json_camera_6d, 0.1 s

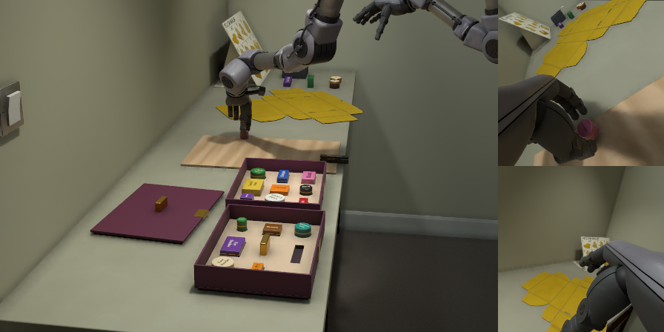R 384 -447 2292, -56 76 33, -44 -61 66, 96, tips 15 -12 123, 26 105 124, 5 106 125, -16 106 122, -40 102 103. L -14 -116 2244, 0 94 33, -12 33 -94, 40, tips 15 -19 124, 23 -74 126, 5 -75 125, -11 -40 66, -27 -38 60. Base. Camera 676, 0 -94 -33
{"right": {"position": [0.384, -0.447, 2.292], "rotation": [-0.703, -0.228, -0.673, -0.435, -0.611, 0.662], "gripper": 0.096, "thumb": [0.015, -0.012, 0.123], "index": [0.026, 0.105, 0.124], "middle": [0.005, 0.106, 0.125], "ring": [-0.016, 0.106, 0.122], "little": [-0.040, 0.102, 0.103]}, "left": {"position": [-0.014, -0.116, 2.244], "rotation": [0.993, 0.038, -0.113, -0.119, 0.332, -0.936], "gripper": 0.040, "thumb": [0.015, -0.019, 0.124], "index": [0.023, -0.074, 0.126], "middle": [0.005, -0.075, 0.125], "ring": [-0.011, -0.040, 0.066], "little": [-0.027, -0.038, 0.060]}, "base": [0.000, 0.000, 0.000]}

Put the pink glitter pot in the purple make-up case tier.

{"right": {"position": [0.384, -0.447, 2.292], "rotation": [-0.703, -0.229, -0.673, -0.435, -0.611, 0.662], "gripper": 0.096, "thumb": [0.015, -0.012, 0.123], "index": [0.026, 0.105, 0.124], "middle": [0.005, 0.106, 0.125], "ring": [-0.016, 0.106, 0.122], "little": [-0.040, 0.102, 0.103]}, "left": {"position": [-0.014, -0.111, 2.247], "rotation": [0.993, 0.040, -0.112, -0.119, 0.332, -0.936], "gripper": 0.026, "thumb": [0.015, -0.028, 0.124], "index": [0.022, -0.065, 0.126], "middle": [0.005, -0.067, 0.125], "ring": [-0.011, -0.040, 0.066], "little": [-0.027, -0.038, 0.059]}, "base": [0.000, 0.000, 0.000]}
